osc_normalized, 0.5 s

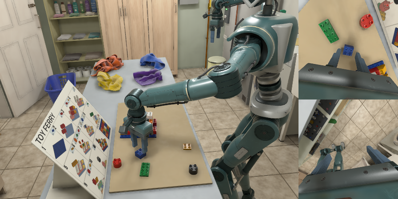R 346 -333 249, 0 0 -100, 0 -100 0, 110. L 329 604 53, 1 -1 -100, 97 -22 1, 45. Base. Camera -108 1189 644, 48 -74 -47, -85 -52 -5

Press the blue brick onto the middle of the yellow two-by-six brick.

[0.000, 0.000, 0.000, 0.000, 0.000, 0.000, -1.00, -0.006, 0.004, -0.122, -0.001, 0.000, -0.016, 0.19, 0.000, 0.000, 0.000]
